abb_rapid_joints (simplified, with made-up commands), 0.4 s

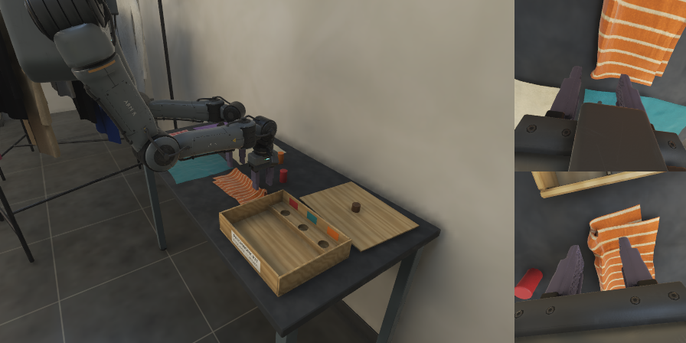R joints 15 -5 -19 74 1 -90 -84, 496 -86 826, 0 0 -100, -98 -22 0, 47. L joints 9 -2 -12 82 -26 -91 -39, 461 115 821, 0 0 -100, -98 -22 0, 47. Torso joints 542. Base. Camera 136 -971 1402, 31 82 -48, 93 -36 1
T_ROB_R: MoveAbsJ [15.0,-5.3,-18.9,74.0,1.4,-90.0,-84.3], v10, fine, tool0;
T_ROB_R: g_MoveTo 47.1;
T_ROB_L: MoveAbsJ [8.9,-2.5,-12.2,81.8,-25.8,-91.0,-39.2], v10, fine, tool0;
T_ROB_L: g_MoveTo 46.8;
Set_torso [541.6];
Set_base [0.0,0.0,0.0];

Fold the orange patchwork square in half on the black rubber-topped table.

T_ROB_R: MoveAbsJ [16.5,-5.6,-18.2,68.7,0.9,-86.2,-84.4], v60, fine, tool0;
T_ROB_L: MoveAbsJ [10.7,-1.1,-13.6,76.4,-24.9,-86.6,-38.9], v80, fine, tool0;
